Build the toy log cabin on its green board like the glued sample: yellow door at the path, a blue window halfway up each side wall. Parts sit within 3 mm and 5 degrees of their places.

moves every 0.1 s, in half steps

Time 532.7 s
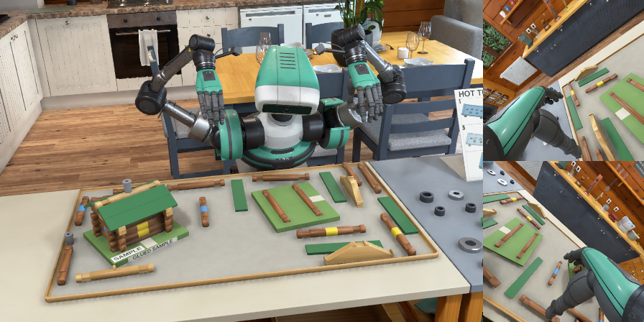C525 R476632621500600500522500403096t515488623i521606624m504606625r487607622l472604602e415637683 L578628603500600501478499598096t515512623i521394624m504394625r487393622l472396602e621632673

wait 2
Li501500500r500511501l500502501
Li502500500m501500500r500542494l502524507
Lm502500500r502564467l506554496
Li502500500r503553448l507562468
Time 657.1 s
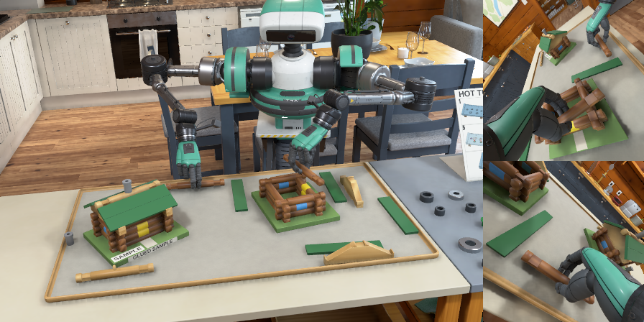C525 R456692626500600499515499401015t514532624i523562625m506562625r490543556l478542551e413623723 L539669597502600502591498541015t515468624i524438625m507438625r490457556l478459551e635630644

L513514470498528502500
L509522478500520500500
L506524485500512500500
L503516493500506500500
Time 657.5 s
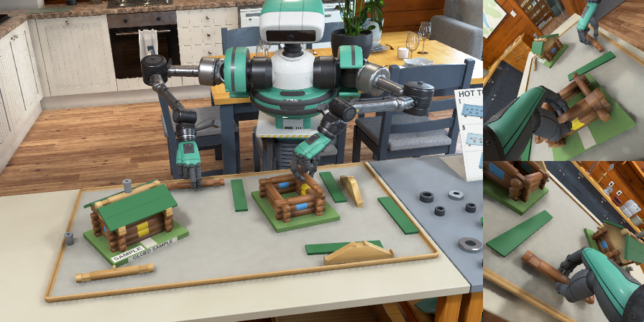C525 R455692626500600499515499401015t514532624i523562625m506562625r490543556l478542551e413623723 L541673593501600502596499530015t515468624i524438625m507438625r490457556l478459551e633633643

hold
hold
hold
L500502502494504499500
L503504504490506498500
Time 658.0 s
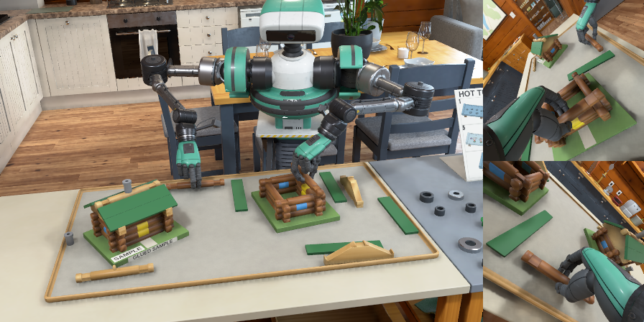C525 R455692626500600499515499401015t514532624i523562625m506562625r490543556l478542551e413623723 L541673593501600500596499528015t515468624i524438625m507438625r490457556l478459551e634634643

L503504504
L500504502498502498500
L500508500
L500510500
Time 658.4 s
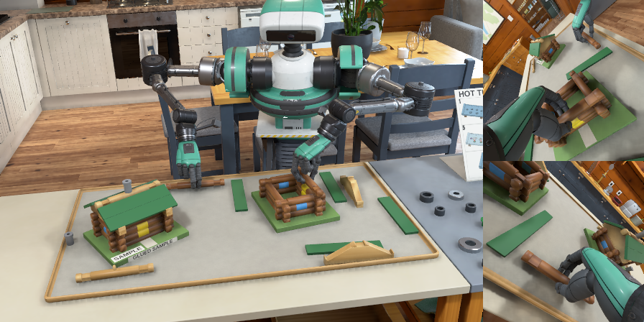C525 R456692626500600499515499401015t514532624i523562625m506562625r490543556l478542551e413623723 L541675593503600497597498526015t515468624i524438625m507438625r490457556l478459551e634634644

L500510500
L500510502
L500510502
L500508500
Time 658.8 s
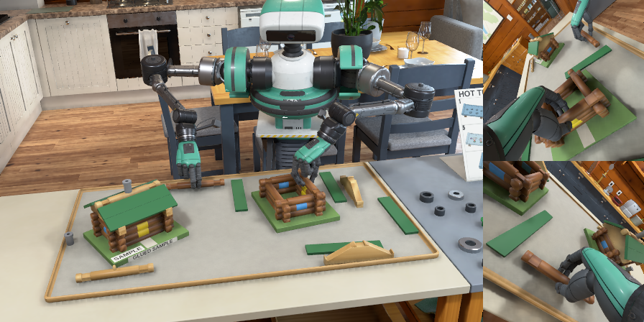C525 R456692626500600499515499401015t514532624i523562625m506562625r490543556l478542551e413623723 L541677593503600497597498526015t515468624i524438625m507438625r490457556l478459551e634635644

L500504500
L500502500
hold
hold
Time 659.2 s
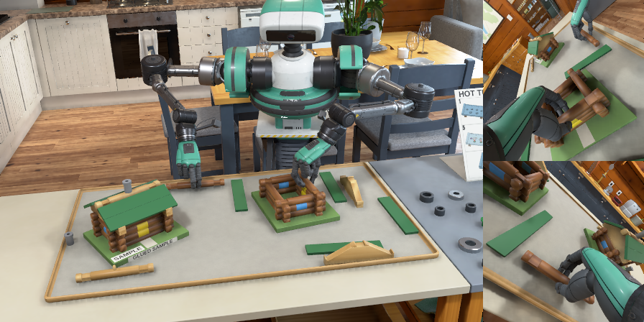C525 R455692626500600499515499401015t514532624i523562625m506562625r490543556l478542551e413623723 L541677593502600497597499526015t515468624i524438625m507439625r490457556l478459551e634635644

R500482500 L500502500t500491498i499504499m500505498
R500464500 Lt500499500i500500501m500501500
R500442500 L500500500t500501500i500499500m500499500
R502426500 L500494500t500501500i500498500m500498500
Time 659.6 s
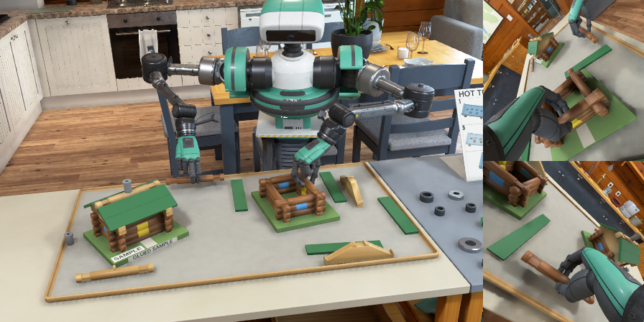C525 R455685626500600499515499401015t514532624i523562625m506562625r490543556l478542551e414621725 L541677593502600497597498526018t515470625i524437626m507438626r490457556l478459551e634635644

R500412500 L500478500t500502500i500498500m500498500
R500408500 L500458500t500502500i500497500m500497500e500478498
R500420502 L500434502t500505500i500494500m500494500r500502504l500500502e497468496
R500440502 L500414502i500496500r500501504l500501503e493464495
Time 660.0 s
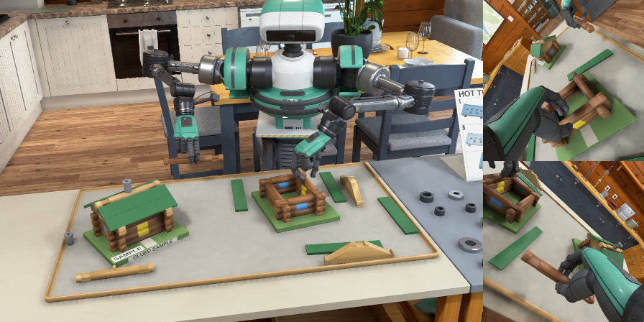C525 R456668626499600499516499401015t514532624i523562625m506562625r490543556l478542551e414618727 L541670593502600497596498526024t515472625i524434625m507434625r490457556l478459551e634631643

R500468500 L500398500r500502507l501502506e489460494
L500392500l500501504
L500408500r500500504l501500503
L500432502r500500502l500500502
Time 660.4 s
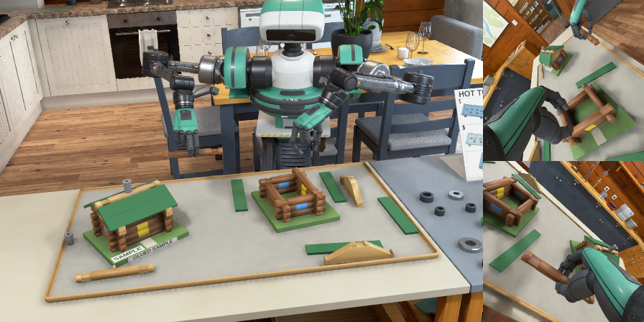C525 R456664626499600499516499401015t514532624i523562625m506562625r490543556l478542551e414618727 L541649593503600497597498526030t515475625i524431625m507430626r490459563l478461557e632624642

Rt500517494i500491497m500492497 L500464500r500500502l501501502
L500488500l500500502
hold
Lr500501501l500500501
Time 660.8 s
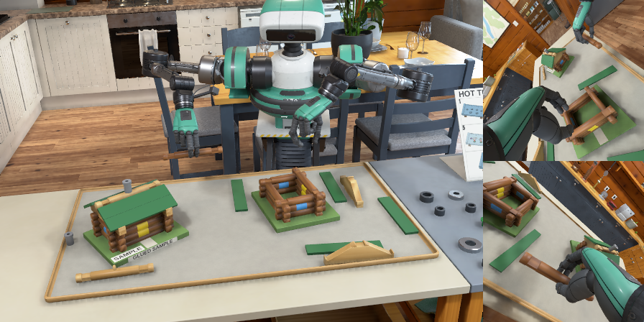C525 R456664626499600499516499401015t513532624i525561625m506562625r490543556l478542551e414618727 L541645593503600497597498526030t515476625i524431625m507430626r490459565l478461559e631622642

B500499500
B502491501
Rt503517494m499491496 B506478503
B509468505
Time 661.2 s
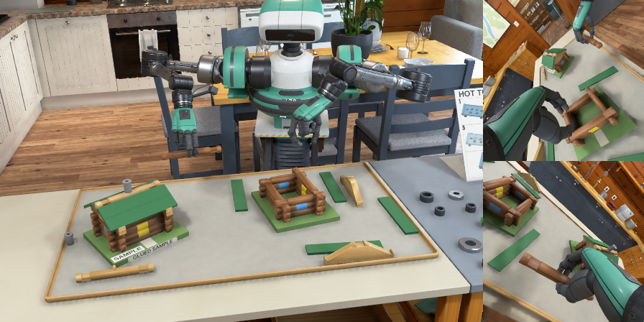C525 R453663625499600499516499401015t513532624i525561625m506562625r490543556l478542551e410618726 L539645593502600497596499527030t515476625i524431625m507430626r490460566l478461560e627622642

B508469505
B505481503
hold
hold
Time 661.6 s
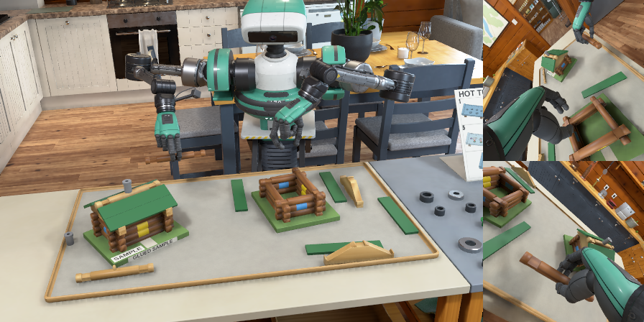C525 R442665623500600500517500401015t514532624i525561625m506562625r490543556l478542551e401618723 L528645591504600497596497527030t515476625i524431625m507430626r490460566l478461560e619622641

hold
hold
R490504499
hold
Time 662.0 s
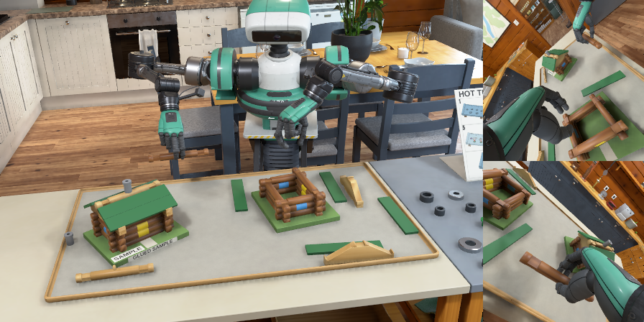C525 R444664623499600499517499401015t514532624i525561625m506562625r490543556l478542551e402618723 L530645591503600497596498527030t515476625i524431625m507430626r490460566l478461560e619622641

hold
hold
hold
Rt504518494i498491497
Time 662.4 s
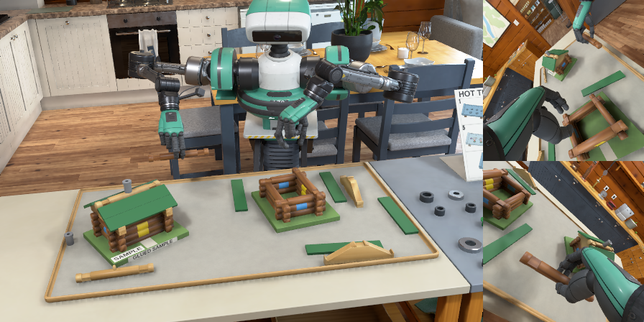C525 R445664623499600499517499401015t514532624i525561625m506562625r490543556l478542551e402618723 L531645591503600497596498527030t515476625i524431625m507430626r490460566l478461560e619622641

R498502500 L498502500
R500514500e502506498 L500514500e493540491
R502532500502500500500e502514498 L502534498502500500500e487580482
R502550498e504520497 L499554496e484604476
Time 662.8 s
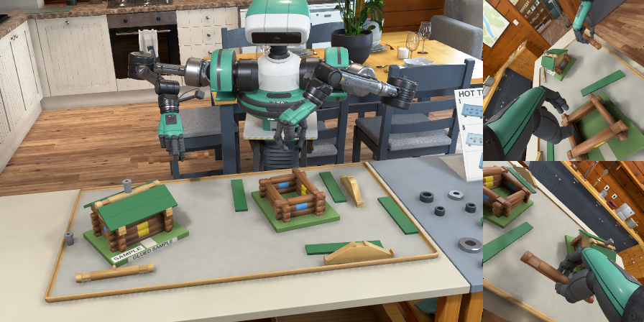C525 R444667623499600500517500401015t515532624i524561625m506562625r490543556l478542551e402619723 L530648591503600497596498527030t515476625i524431625m507430626r490460566l478461560e618630639

R499558496e506520499 L499560494e487604478
R497552496e508520501 L500554498e489594479
R500544500e508522501 L500546502e489584479
R500540502e508522503 L501542504e489578479
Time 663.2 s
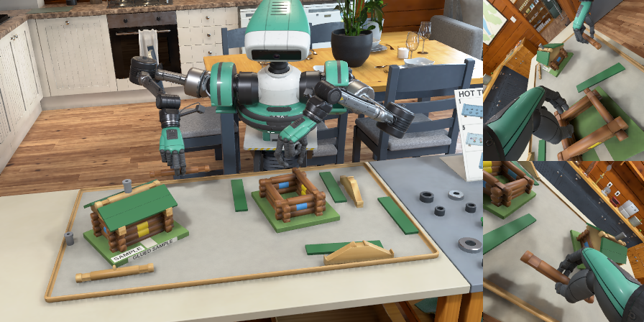C525 R444679622499600500517501401015t515532624i524561625m506562625r490543556l478542551e403623723 L530660590503600498596498527030t515476625i524431625m507430626r490460566l478461560e616650635

R500538502e511522505 L498538502e487574480
R500536502e511524507 L500536502e487572478
R500526502e513528508 L501526504e482570476
R500510502498500500500e512522510 L501510504498500500500e481554478
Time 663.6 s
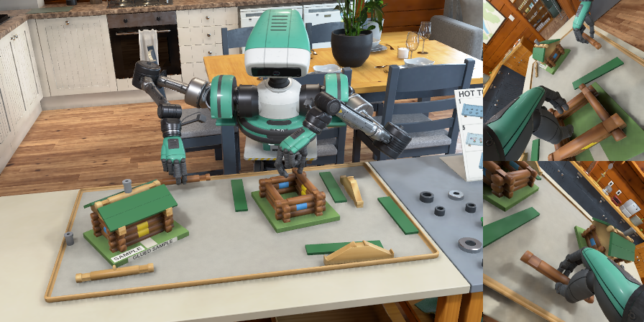C525 R444687623499600500517500401015t515532624i524561625m506562625r490543556l478542551e406629724 L530668590503600498596498527030t515476625i524431625m507430626r490460566l478461560e613665631

R500496502 L501496504e486524488
L501492504e493502497
hold
hold
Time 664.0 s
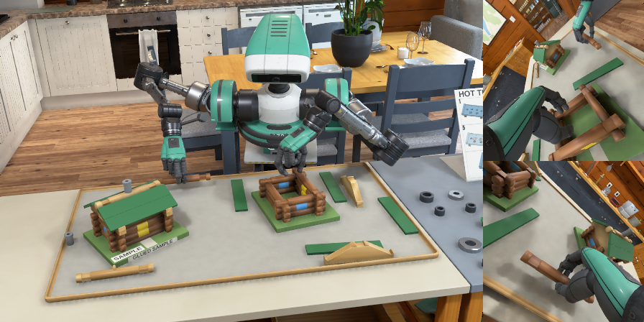C525 R444686623499600499517499401015t515532624i524561625m506562625r490543556l478542551e407630725 L530667591502600496596499527030t515476625i524431625m507430626r490460566l478461560e611668629

R500502500 L500500498
R500484500 L502484498
R502466500500498500500 L503466495500498500500
R513454494500490500500 L511464478500486500500
